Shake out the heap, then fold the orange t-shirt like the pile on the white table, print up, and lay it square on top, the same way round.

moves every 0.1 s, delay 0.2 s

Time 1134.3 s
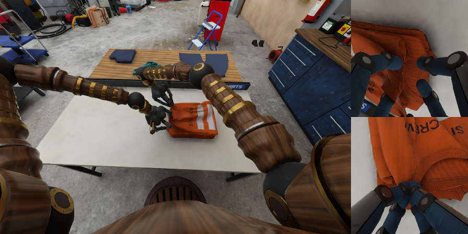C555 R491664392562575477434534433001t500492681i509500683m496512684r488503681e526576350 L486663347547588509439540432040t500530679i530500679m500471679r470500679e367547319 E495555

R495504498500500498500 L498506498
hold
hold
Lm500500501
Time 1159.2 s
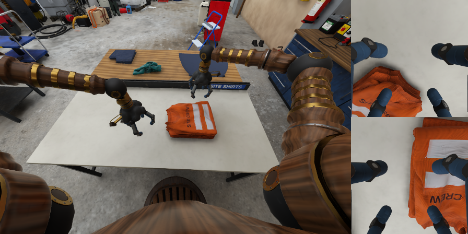C555 R542650409500600500434500425095t500443679i558500679m500558679r442500679e617559339 L452648339511599502401511489098t500559678i559500678m500442679r442500678e358531306 E495555

R485499493500501500500t500512500i487500500m500487500r512500500 L529502500499490501500t500501500r499500500e528503527
R485500493t500512500i487500500m500487500r512500500 L528502500499490501500
R485500493500501500500t500502500i496500499m500495499r504500499 L528503500500491501500
R486500493t500511496i483500494m500482493r517500494 L527503500500491502500
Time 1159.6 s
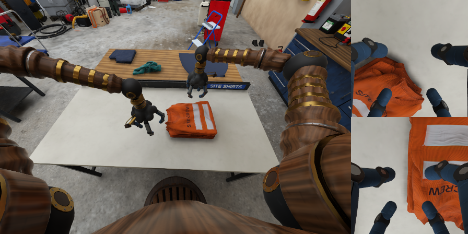C555 R535650406500600500433500426064t500459679i543500679m500542679r457500679e614559341 L465649339509600502404509474100t500560679i560500679m500440679r441500678e370533318 E495555

R487500493500501501500t500503500i496500500m500497500r504500500 L525503500500491502500
R487501493500501501500t500505498i493500498m500493498r507500498e491501505 L523503500500490501500e523506517
R486500493500501500500t500497502i504500503m500505503r495500503 L522503500499490501500e523505516
R486500493500501500500r498500502 L521503500499491501500e523506515
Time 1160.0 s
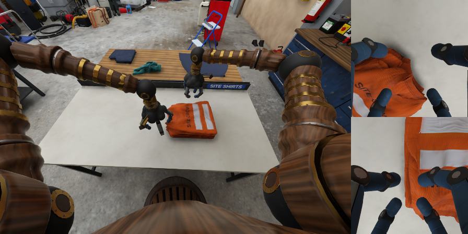C555 R529651404500600500432500427044t500467678i532500677m500531677r468500677e611559342 L477651340506600503408506461100t500560679i560500679m500440679r441500678e381535326 E495555

R486501493i503500502 L520504500500493501500e522508514
R487501492 L519504499500494501500e519507512
R486501492 L519504500500495500500e520508511
R485503491 L519505500500495500500
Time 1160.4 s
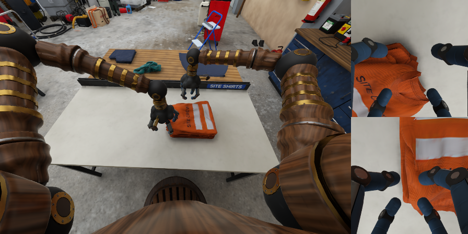C555 R523651401500600500431500427050t500465679i534500679m500534679r465500679e608559344 L486653340503600502414504449100t500560679i560500679m500440679r441500678e391537332 E495555

R485504491 L519505499499495501500
R486504491 L518505499499495501500
R487505491 L517506500500495501500
R487506492 L515507500500495500500
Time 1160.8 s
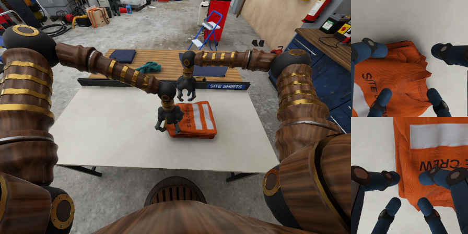C555 R517653398500600500431500427050t500465679i534500679m500534679r465500679e604560346 L494655340502600501418502442100t500560679i560500679m500440679r441500678e400541337 E495555

R488506493 L513507499500495500500e514506506
R490506493 L511507499500495501500
R493506495 L508506499500495501500
R495507497 L505507499499495500500
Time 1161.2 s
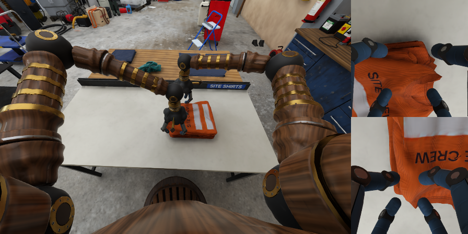C555 R512656395500600500431500427050t500465679i534500679m500534679r465500679e602562347 L500658340501600501423501437100t500560679i560500679m500440679r441500678e405543339 E495555

R496508498 L502509499
R497509498e495503502 L501511499500499500500
R499510498e494504502 L500512499
R499510499 L500512498
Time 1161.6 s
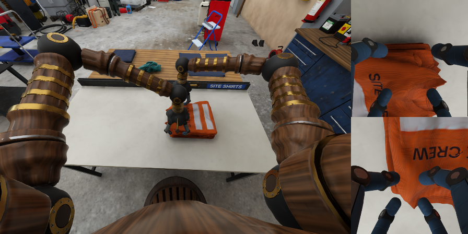C555 R509659394500600500431500427050t500465679i534500679m500534679r465500679e599564348 L503662340500600499427500432100t500560679i560500679m500440679r441500678e409547341 E495555

R499510499 L500512499
R499512498 L499513498
R499510500 L499509499
R499510500 L499507497
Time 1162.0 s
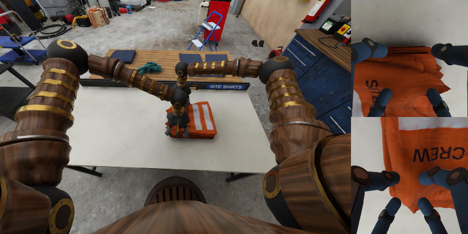C555 R509666394500600500431500427050t500465679i534500679m500534679r465500679e599568348 L503669341500600500427500432100t500560679i560500679m500440679r441500678e410552342 E495555

R500508501 L500506496
R500507503 L500506496
R499507503 L499505495
R499507503 L499504495
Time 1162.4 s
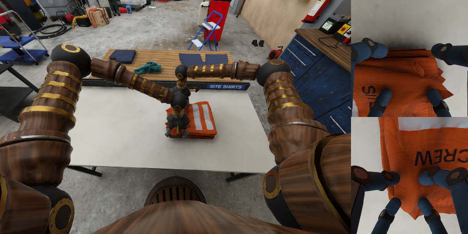C555 R509670395500600500431500428050t500465679i534500679m500534679r465500679e598571348 L503673340500600500427500432100t500560679i560500679m500440679r441500678e411554342 E495555

R499506503 L499504496
R499505502 L499504496
R500504502i501500500 L500504496e502501500
R500504502e495502502 L500503496
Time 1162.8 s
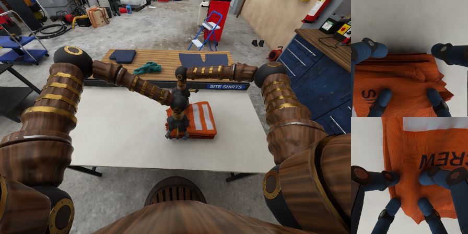C555 R509673397500600500431499427050t500465679i534500679m500534679r465500679e597573348 L503675338500600500427500432100t500560679i560500679m500440679r441500678e411556342 E495555

R500503502 L500502496m500501500
R500502503 L500501497
L499503497
Ri500498500
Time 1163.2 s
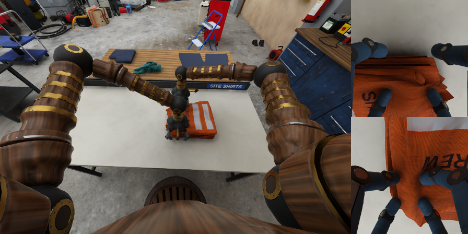C555 R509674398500600500431499427050t500465679i535501679m500535679r465500679e596573349 L503676337500600500427500432101t500560679i560500679m499439679r440500678e412555343 E495555

Lm501502500
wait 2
Lm502502500
Ri499498500 Lm502503500
hold
Ri499497500
R499498500 L499498498
R499493500m499500500 L499492498
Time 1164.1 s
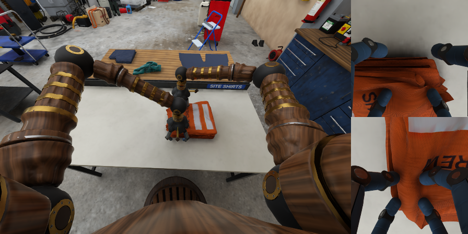C555 R509675398500600500431499428050t500465679i535500679m500535679r465500679e596573349 L503676337500600500427500432101t500560679i560500679m500440679r440500678e412555343 E495555

R500487499 L499487499
R500485499 L500485499
R500485499i500501500 L500485498m499500500
R500485499 L499486498m499499500
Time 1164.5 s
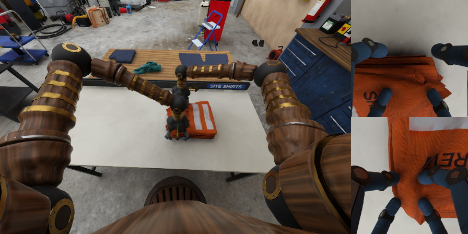C555 R509671398500600500431500427051t500465679i534498679m500535679r465500679e597571348 L503671337500600500427500432099t500560679i560500679m501442679r440500678e411552342 E495555

R500485499i500502500 L499486499
R499485499e498492501 L499486499m500499500
R500485499t500497500i504501500m500504500r496500500e497490502 L498486499500501500500
R502484498500501500500t500491500i510500500m500509500r490500500 L497486498501503500500e496490497
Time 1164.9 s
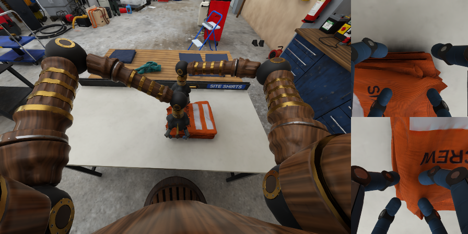C555 R509665399500600500431500428050t500465679i534500679m500535679r465500679e598568348 L503666336500600500427500432099t500560679i560500679m500441679r440500678e410549341 E495555

R506483498500503500500t500486500i515500500m500514500r486500500 L494486498501505500500
R511481498500503500500t500484500i517500500m500517500r483500500 L491485498501506500500
R515483496500503500500t500484500i517500500m500517500r483500500 L487486497500507500500
R519482496500503500500 L485485498500507500500
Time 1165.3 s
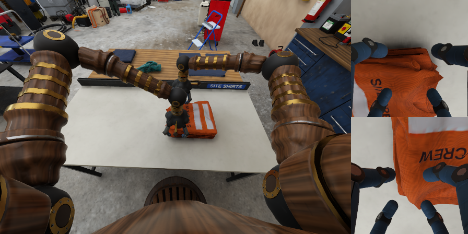C555 R512657398500600500429500430078t500451679i548500679m500548679r452500679e601562347 L500659336500600501423501437099t500560679i560500679m500441679r440500678e407543340 E495555

R521482495500502500500 L482486498501506500500
R524483496500502499500 L480487497501506500500e481488491
R526484496500503499500 L479487497501506500500e479485489
R526485495500503500500 L478488497500506500500e479488488
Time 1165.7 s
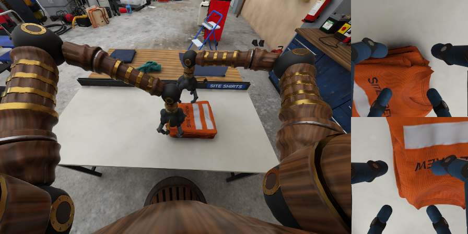C555 R522649397500600501426500432100t500440679i560500679m500560679r440500679e609558343 L493653336500600502416502445099t500560679i560500679m500441679r440500678e399537336 E495555

R526488494499503500500 L478489497500506500500
R526490495499503500500 L479490498501506500500
R525493494e515495490 L479492498501506500500
R524495494500501500500 L479493498500507500500
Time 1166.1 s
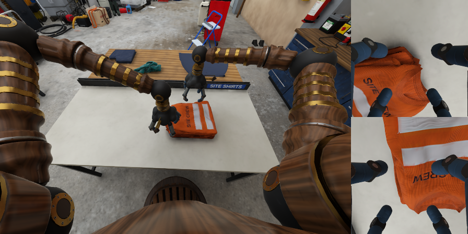C555 R533644395500600500423500436100t500440679i560500679m500560679r440500679e619555337 L484648335501600503412503453099t500560679i560500679m500441679r440500678e389532330 E495555

R523496494500502499500 L479493497500508499500
R523496494 L480494497500508499500e480495486
R524496494500501500500 L479494498500508499500e481493485
R525497493 L479495498500508499500e478498484
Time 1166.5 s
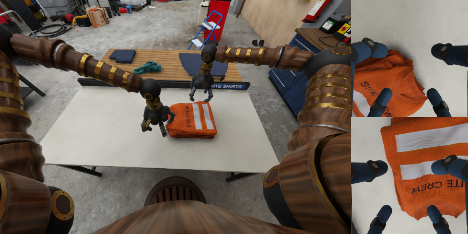C555 R544643393500600500422500438100t500440679i560500679m500560679r440500679e627552332 L475645335503600503407504464099t500560679i560500679m500441679r440500678e380529324 E495555

R526497492500501500500 L479495498500507499500e472510483
R526497492 L478495498500507499500e470517482
R526497492500501499500 L477495498501508499500e473511481
R526497492 L477495497501508499500
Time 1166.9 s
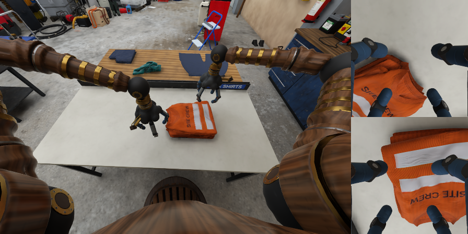C555 R556642390499600501421500438100t500440679i560500679m500560679r440500679e635551324 L466643334505600503403506475099t500560679i560500679m500441679r440500678e368531316 E495555

R527497491499501500500 L477495498500508500500
R528498490499501500500e515498483 L476496498500508500500
R529498490500501500500 L476496498500508499500
R529498490500501500500 L475497497500508499500
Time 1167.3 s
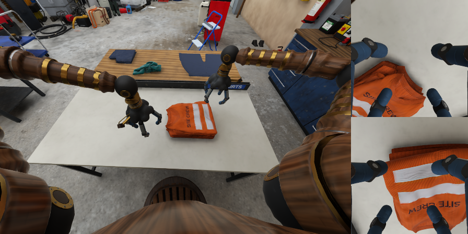C555 R568641387500600500420500440100t500440679i560500679m500560679r440500679e643550316 L456641334507600503401507488099t500560679i560500679m500441679r440500678e358531306 E495555

R529498490500502500500 L475497498500507499500e483497478
R529498489 L475498498500507499500e483497477
R530498489 L474498498501508499500e485499476
R531499489500501499500 L474499498501508499500
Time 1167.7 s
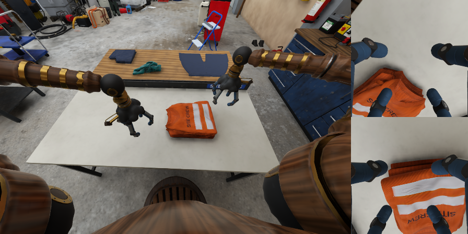C555 R581640383499600500419500441100t500440679i560500679m500560679r440500679e651550306 L445640334509600502400509500099t500560679i560500679m500441679r440500678e349530295 E495555

R531498489e512498480 L477499498500507500500
R531498488500501500500e510497481 L487499498
R532499488500501500500e510498480 L496499499500501500500
R533500488500501500500e511501478
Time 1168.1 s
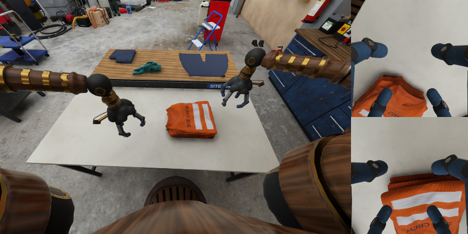C555 R595640378500600501418500442100t500440679i560500679m500560679r440500679e657549296 L436640333510599502401510510099t500560679i560500679m500441679r440500678e344530287 E495555

R529499489500501500500e509501481
R516499493
hold
hold
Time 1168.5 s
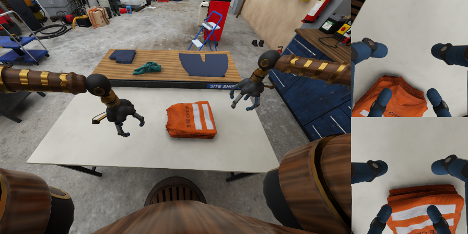C555 R606640374499600501418500443100t500440679i560500679m500560679r440500679e661549287 L436640333510599502401510510099t500560679i560500679m500441679r440500678e343531287 E495555

hold
hold
hold
hold
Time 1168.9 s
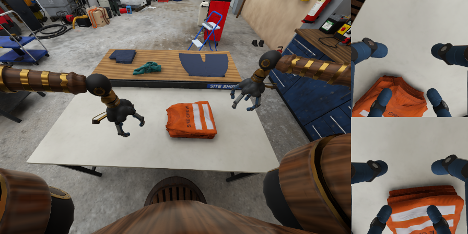C555 R606640374500600500418500443100t500440679i560500679m500560679r440500679e661549287 L436640333510599501401510510099t500560679i560500679m500441679r440500678e344530286 E495555

hold
hold
L499500499
hold
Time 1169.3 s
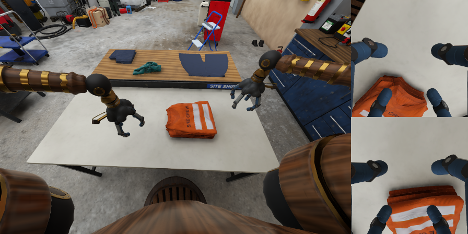C555 R606640374500600500418500443100t500440679i560500679m500560679r440500679e661549287 L436640333510599502401510510099t500560679i560500679m500441679r440500678e344530287 E495555

hold
hold
hold
hold
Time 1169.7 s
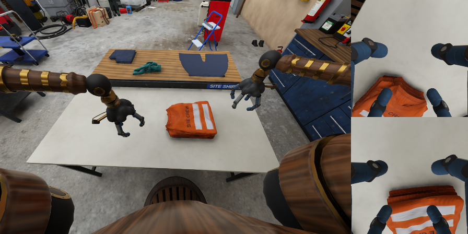C555 R606640374500600500418500443100t500440679i560500679m500560679r440500679e661549287 L436640333510599501401510510099t500560679i560500679m500441679r440500678e344531286 E495555

done
